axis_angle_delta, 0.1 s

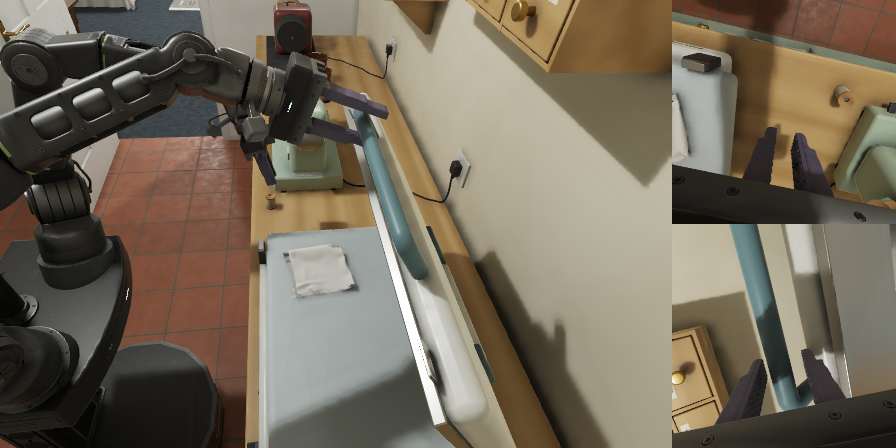R 708 -48 517, 94 -2 -35, -35 0 -94, 42. L 542 240 204, 25 -1 -97, 1 100 0, 20. Camera 572 -557 831, 13 70 -71, 99 -13 5

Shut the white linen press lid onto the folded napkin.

right position: 0.1 0.0 0.0; rotation: -0.37 0.90 -0.22 0.1; gripper: 2.4
left position: 0.0 0.0 0.0
